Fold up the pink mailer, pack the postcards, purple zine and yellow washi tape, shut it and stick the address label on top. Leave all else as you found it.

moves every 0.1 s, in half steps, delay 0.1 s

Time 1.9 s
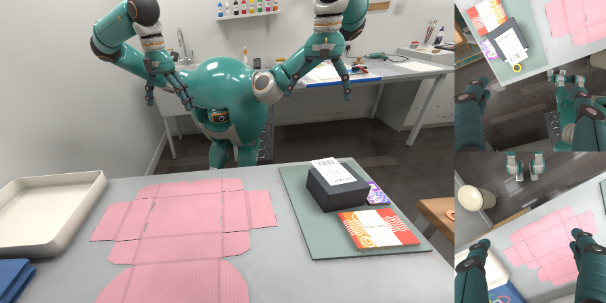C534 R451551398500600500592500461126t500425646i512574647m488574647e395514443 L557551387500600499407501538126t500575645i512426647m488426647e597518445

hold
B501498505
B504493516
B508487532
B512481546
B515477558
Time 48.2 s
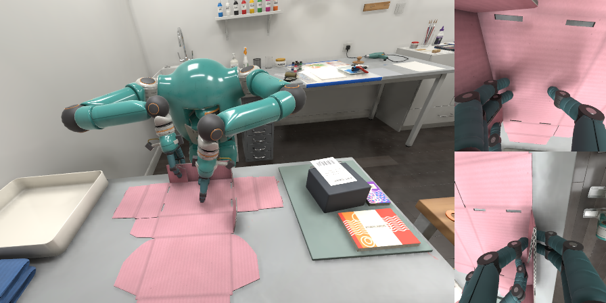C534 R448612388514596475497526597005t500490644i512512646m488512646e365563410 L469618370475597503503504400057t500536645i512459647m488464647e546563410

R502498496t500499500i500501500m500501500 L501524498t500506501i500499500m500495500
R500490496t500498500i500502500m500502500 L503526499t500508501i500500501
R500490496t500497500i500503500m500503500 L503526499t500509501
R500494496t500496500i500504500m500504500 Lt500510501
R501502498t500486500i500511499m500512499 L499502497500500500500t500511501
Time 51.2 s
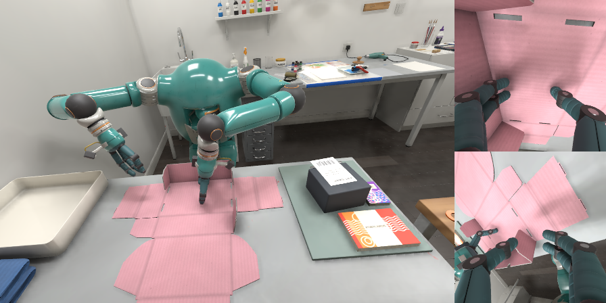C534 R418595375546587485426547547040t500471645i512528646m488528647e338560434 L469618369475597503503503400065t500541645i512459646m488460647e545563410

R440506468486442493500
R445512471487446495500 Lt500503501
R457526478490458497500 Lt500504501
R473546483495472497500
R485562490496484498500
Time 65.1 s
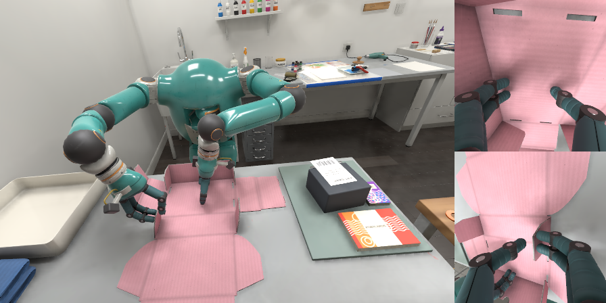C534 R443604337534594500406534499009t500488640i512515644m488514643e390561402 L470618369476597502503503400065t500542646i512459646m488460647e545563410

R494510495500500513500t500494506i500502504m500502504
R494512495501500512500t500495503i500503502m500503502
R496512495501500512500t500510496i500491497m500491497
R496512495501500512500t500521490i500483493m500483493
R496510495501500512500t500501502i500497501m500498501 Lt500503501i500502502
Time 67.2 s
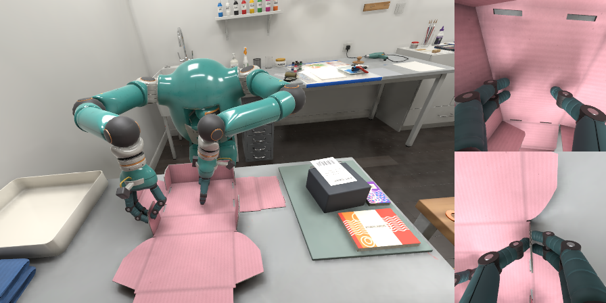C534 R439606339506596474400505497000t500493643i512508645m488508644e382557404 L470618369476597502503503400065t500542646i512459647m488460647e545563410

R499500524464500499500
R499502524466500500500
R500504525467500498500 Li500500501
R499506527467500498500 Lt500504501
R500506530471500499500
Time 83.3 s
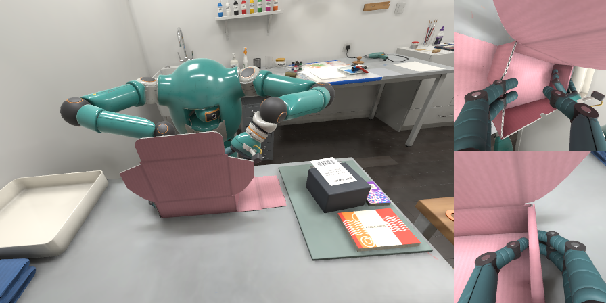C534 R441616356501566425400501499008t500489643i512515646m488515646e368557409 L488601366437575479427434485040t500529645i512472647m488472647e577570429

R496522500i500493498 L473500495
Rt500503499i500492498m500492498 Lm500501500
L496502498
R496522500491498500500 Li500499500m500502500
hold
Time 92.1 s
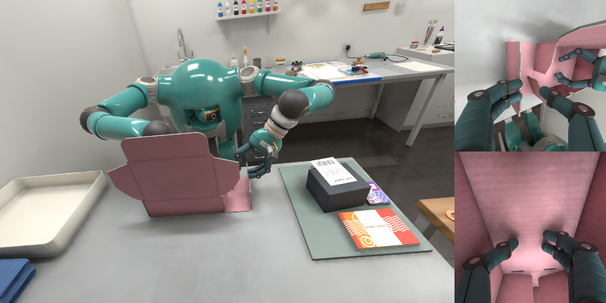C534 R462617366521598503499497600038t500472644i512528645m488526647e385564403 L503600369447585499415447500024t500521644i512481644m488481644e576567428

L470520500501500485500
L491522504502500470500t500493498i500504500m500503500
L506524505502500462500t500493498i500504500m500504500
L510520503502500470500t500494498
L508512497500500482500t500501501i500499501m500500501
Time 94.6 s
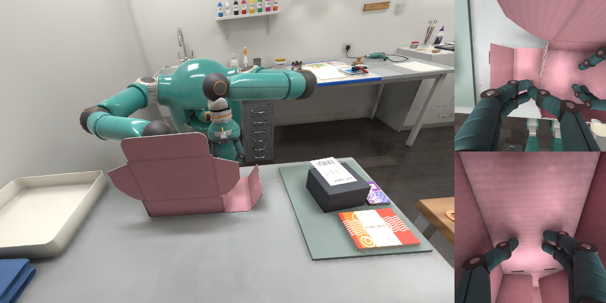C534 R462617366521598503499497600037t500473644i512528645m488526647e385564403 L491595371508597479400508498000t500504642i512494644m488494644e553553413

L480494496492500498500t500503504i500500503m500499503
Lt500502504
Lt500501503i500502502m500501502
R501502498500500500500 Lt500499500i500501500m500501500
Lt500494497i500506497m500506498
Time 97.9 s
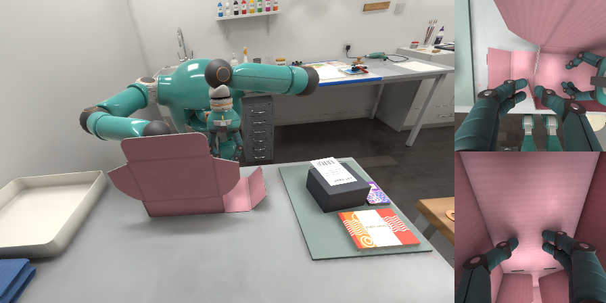C534 R462617366521598503499497600037t500472645i512526646m488527647e386564403 L494589371495598481400495500023t500522646i512481647m488481646e559552417

L539498498508502527500i500491500
L538498497508504527500
L538498497509504525500
L538498500509504525500
L537496499508504527500
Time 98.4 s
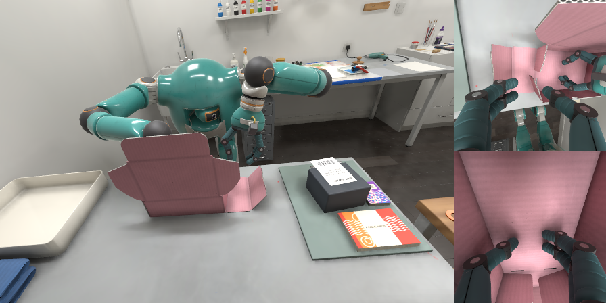C534 R462617366521598503499497600037t500472645i512526646m488527647e386564403 L504588371470595489405470501039t500529645i512472647m488473646e572557425

L538496497508502527500
L538500497509502525500
L537504499509504523500
L532512499508502520500
L528522499505502516500
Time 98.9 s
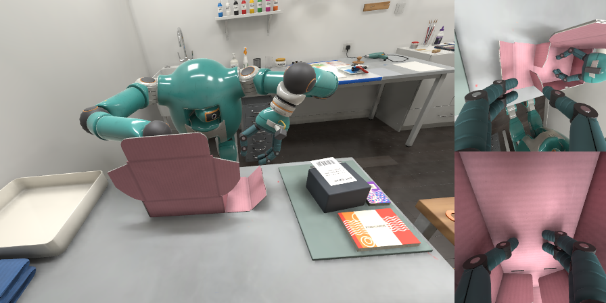C534 R462617366521598503499497600037t500472645i512526646m488527647e386564403 L513588371449586498414449500039t500529645i512472647m488473646e580562432

L521540500503502511500
L516552499502500505500
L513558500
L512556499
L507536499
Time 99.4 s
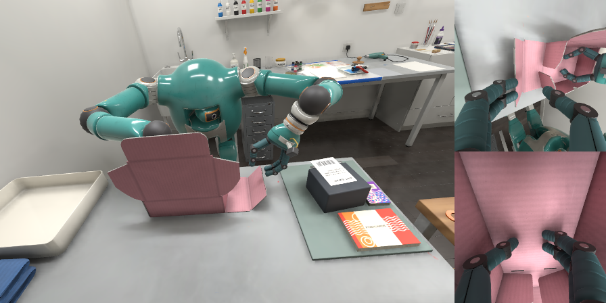C534 R462617366521598503499497600037t500472645i512526646m488527647e386564403 L518601371444583499417444500039t500529645i512472647m488473646e583568436

hold
hold
hold
hold
R498514499 L494512499t500496500i500505500m500503500
R498524499 L488522498t500495500m500504500e497502496
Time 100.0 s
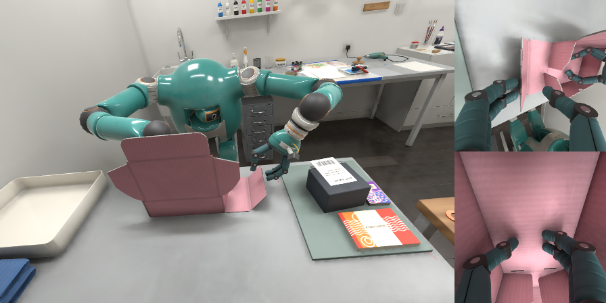C534 R462617366521598503499497600037t500472645i512526646m488527647e386564403 L518603371445583499417445500039t500529645i512472647m488473646e584569436

R498524499 L485524499i500506500
L486524497501500498500t500496500m500504500
L486526497i500503499m500501500
L488522498t500494498i500505498m500504499
Ri500500501 L493514496t500490497i500508497m500507498
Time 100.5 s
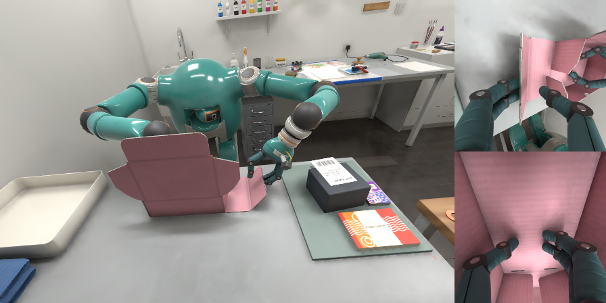C534 R462617366521598503499497600037t500473645i512527645m488527647e386564403 L514610371445584500416445500026t500522645i512479646m488477646e582571435

L497506496t500499500i500501500m500500501
Lt500504501i500497501m500499501
Lt500501502i500500502m500501501
Rt500500501i500499501 Lt500498501i500503501m500504500
L502502496
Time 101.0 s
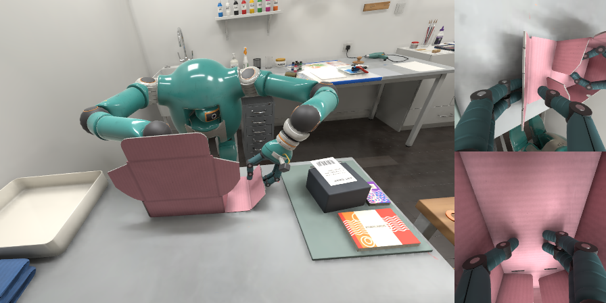C534 R462617366521598503499498600037t500473645i512527645m488527647e386564403 L513611371445584500416445500020t500519645i512482647m488481646e582571435

Lt500496500i500505500m500504500
L501502498t500496500i500505500m500504500
Lt500496500i500505500m500504500
Lt500496500i500500499m500504500
Lt500496500i500499499m500504500
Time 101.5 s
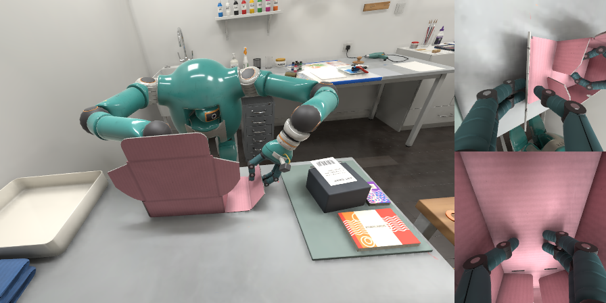C534 R462617366521598502499498600037t500473645i512528645m488527647e385564403 L513611371445584500416445500010t500514645i512487647m488486646e582571435

Lt500496500i500498500m500504500
Lt500496500m500499500
Rt500499501 Lt500496500m500499500
Lt500496500
Ri500500502 Lt500499499i500502499m500503499
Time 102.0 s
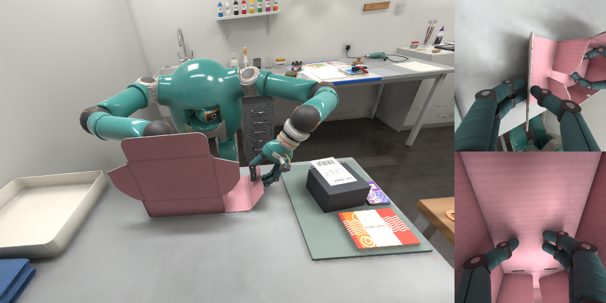C534 R462617366521598502499498600037t500473645i512527645m488527647e385564403 L513611371445584500416445500005t500508645i512485647m488487646e582571435

Lt500496497i500506498m500507498
Lt500498500i500505500m500505500
Ri500500501 Lt500502501m500499501
Li500498501m500499500
Lt500497498i500501499m500503498
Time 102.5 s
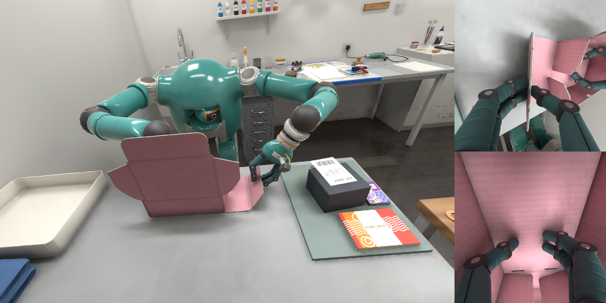C534 R462617366521598502499498600037t500473645i512527645m488527647e385564403 L513611371445584500416445500002t500508645i512489647m488488647e582571435

Lt500492496i500505497m500507497
Lt500489495i500508497m500509497
Lt500491496
Lm500509497
L502502496
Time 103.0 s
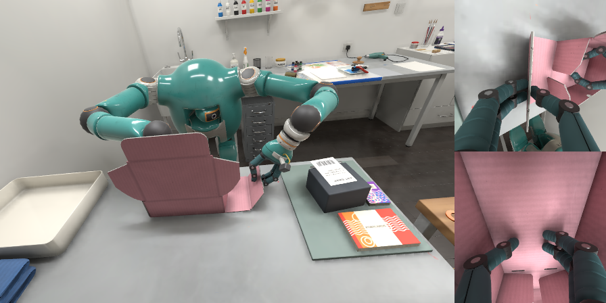C534 R462617366521598502499498600037t500473645i512528645m488527647e385564403 L513611371445584500416445500000t500506644i512490646m488490646e582571435

L504502497
Lt500491496
hold
L502500496
L504500497
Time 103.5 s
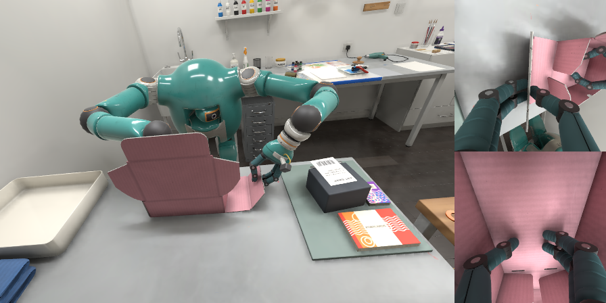C534 R462617366522598502499498600037t500473645i512528645m488527647e385564403 L514611371445584500416445500000t500506644i512490646m488490646e582571435

hold
hold
L501502498
hold
L499502497499500497500
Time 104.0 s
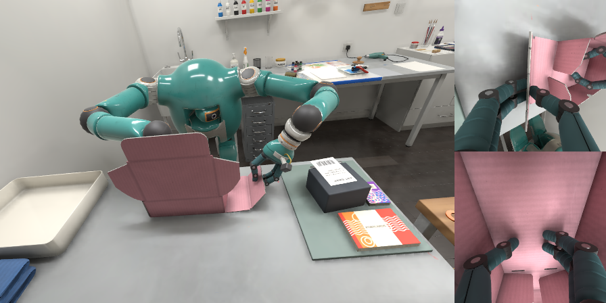C534 R462617366522598502499498600037t500473645i512528645m488527647e385564403 L514611371445584500416445500000t500506644i512490646m488490646e583571435

L490498497501500485500
L481494497502500470500
L474494498502500462500
L470494498499500463500
L467496498501500464500
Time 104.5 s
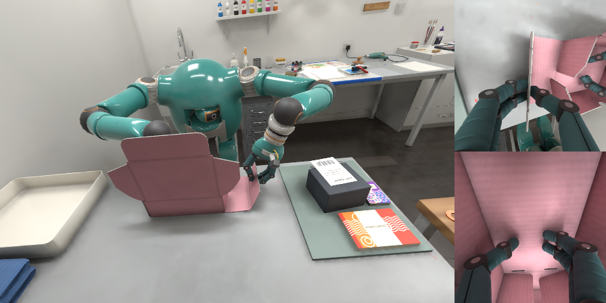C534 R462617366521598502499498600037t500473645i512528645m488527647e385564403 L510609370468595499405468500000t500506644i512490646m488490646e575566427

L465498498501500464500
L469492499498500470500
R499524502 L473482499492500476500
L478478500491500482500
L476476499490500485500
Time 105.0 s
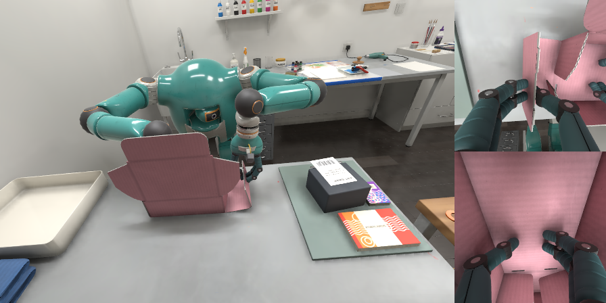C534 R462617366521598502499498600037t500473645i512528645m488527647e385564403 L504606371493600496400493500000t500506645i512490646m488490646e565562420

L470472500490498485500
L466466500487498486500
L457462500485500490500m500511495
L453462500484500492500
L450468501485500494500t500491495m500514494
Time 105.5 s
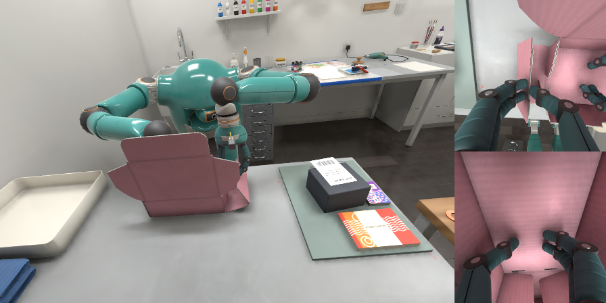C534 R462617366521598502499498600037t500473645i512528645m488527647e385564403 L496598371506599484400506499000t500504644i512490646m488489647e558557415

L457480500487498495500t500496498m500506498
L474492498492498498500t500495498i500504499
Li500505498m500505498
Lt500494497m500506498
L501502498i500505498
R501502498500500500500
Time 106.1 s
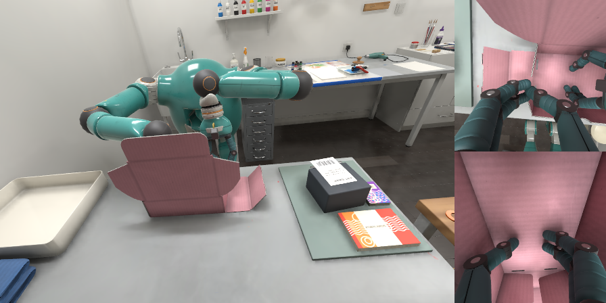C534 R462617366521598502499498600037t500473645i512528645m488527647e385564403 L488594371509597476400508497000t500501643i512493645m488494645e551553413

hold
Rt500499500 Lt500494497
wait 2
R497514501502500501500 L501502498t500499499i500501499m500502499
R496522503 Lt500503501i500498501m500499500
R496524503502500501500
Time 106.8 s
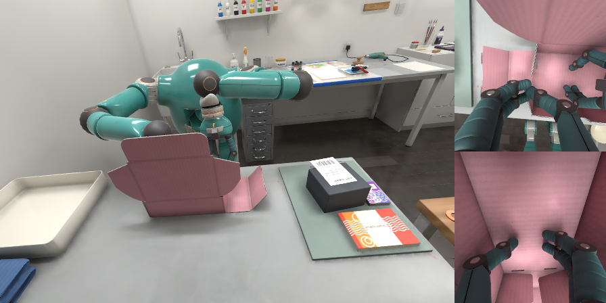C534 R463617366521598502499498600038t500472645i512527645m488527647e386564403 L488594371509597476400508497000t500501643i512493645m488494645e551553413

R496524503
Rt500502500i500500501m500499499 Lt500500501m500501500
Rt500503500i500499501 Lt500496499i500503499m500504499
Rt500504500m500498500 Lt500492496i500506497m500507497
Ri500498501 Lt500494497i500505498m500505498
Rm500499500 Lt500501500i500499500m500501500
L500502496t500501501i500499501m500500501
Rt500503500i500499501 Lt500501501
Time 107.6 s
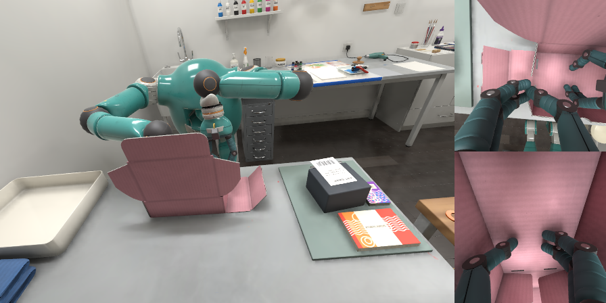C534 R463617366522598502499498600037t500471645i512526645m488525646e385564403 L489594371509597476400508497000t500503644i512492645m488494646e551553413

Rm500501500
Rt500502500 Lm500501499
Ri500500501 Lt500499500i500501500
Rm500501500 L503490499t500502500i500499500m500499499
L507472499502502505500t500512502i500491501m500491501
Ri500499501 L517468498504502514500t500522502i500485501m500486501e529482518
Rt500503500 L531482496506502523500t500521501i500482501m500480501e553494528
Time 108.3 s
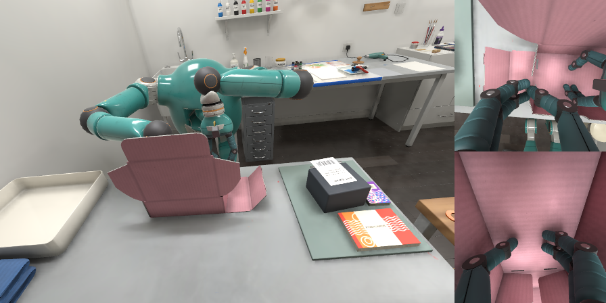C534 R463617366522598502499498600038t500471645i512527645m488526646e385564403 L489591371507597476400507498000t500505644i512491646m488492646e552552413

Rm500499500 L540494496507504529500t500517500
L545498496508504531500i500492500
L543498495510504532500
L542498497510504532500
L542498497508504531500
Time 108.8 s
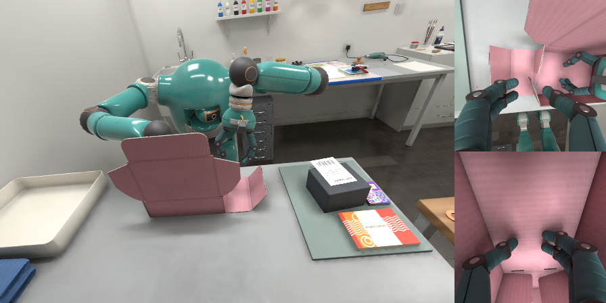C534 R463617366522598502499498600037t500471645i512526645m488525646e385564403 L500588370478596485403478501039t500529646i512473647m488473647e570556424

L545498496508504531500
Rm500501500 L545500496508504531500
L543500495508504531500
L542500497508504531500
L542500497509502530500
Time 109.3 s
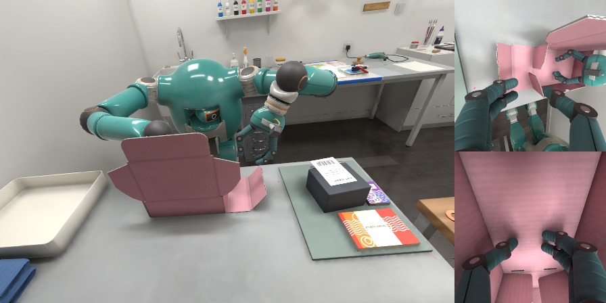C534 R463617366522598502499498600037t500471645i512526645m488525646e385564403 L510587370452588492412452502040t500529646i512472647m488472647e579560432

L539508495508502527500
Rm500499500 L531518496506502523500
L526532498505502516500
L520546497503502508500
L515556497
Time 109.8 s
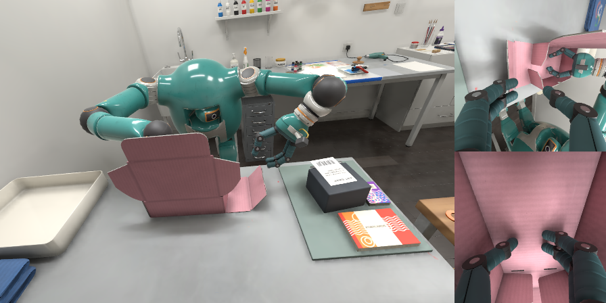C534 R463617366522598502499498600037t500471645i512526645m488525646e385564403 L520592370433574499426433500040t500529646i512472647m488472647e585568438

L513562498
L510550498500500500500
Rm500501500 L503524499
hold
Rt500502500
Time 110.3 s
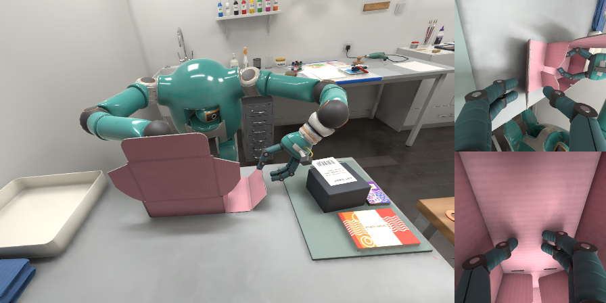C534 R463617366522598502499498600037t500471645i512527645m488525646e385564403 L522603370432573500427432500040t500529646i512472647m488472647e586571440

hold
R496526503 L495506497t500494500i500506500m500505500
R496528503t500503500m500499500 L486516497501500498500
R496530503 L480522496502500496500m500505500
Rt500504500i500498501 L478522495501500494500t500497499i500503499e492500489
L478522495t500494498i500505498m500505498e495496493
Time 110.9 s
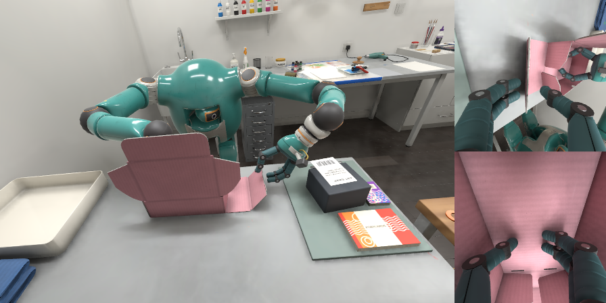C534 R463617366522598502499499600038t500471645i512526645m488525646e385564403 L520605370433574500426433500030t500524646i512477647m488476647e586572439

L477522497500500496500t500499500i500501500m500502500e493504492
L483518498t500496500i500504500m500505500
Ri500499501 Lt500497501i500503501
Rt500503500 L502504496i500504500m500504500
Lt500496500i500505500m500505500
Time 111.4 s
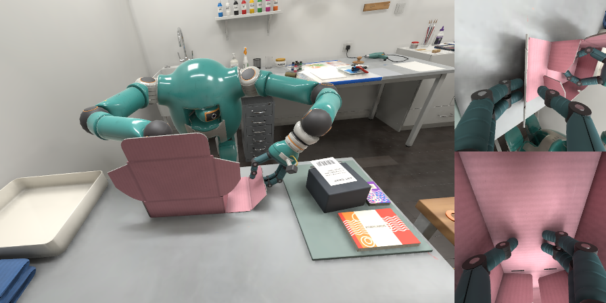C534 R463617366522598501499499600037t500472645i512527645m488525646e385564403 L515610370436577500423436500021t500519645i512482646m488481647e584573437

L504500497t500495500i500505500m500505500
L504500497t500495500i500505500m500505500
Lt500496500i500505500m500505500
L502502496t500495500i500505500m500505500
L504502497t500495500i500505500m500505500
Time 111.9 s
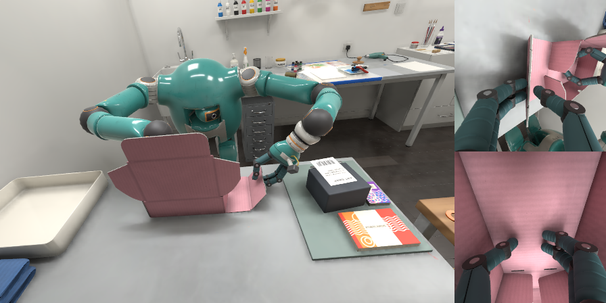C534 R463617366522598501499499600037t500472645i512527645m488525646e385564403 L516610370436577500423436500008t500513645i512488647m488488647e584573437

Lt500495500i500505500m500505500
Lt500495500i500505500m500505500
Lt500498499i500502499m500502499
Lt500494496i500505497m500505497
Lt500490494i500508495m500508495
